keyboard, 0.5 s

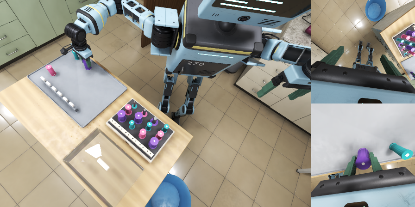R -310 765 644, -1 100 0, -78 0 63, 37. L 475 408 277, 0 100 0, -100 0 1, 110. Base. Camera 1692, 12 88 46, 99 -13 0

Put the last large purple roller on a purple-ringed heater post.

R> d4 r79 s3 x11
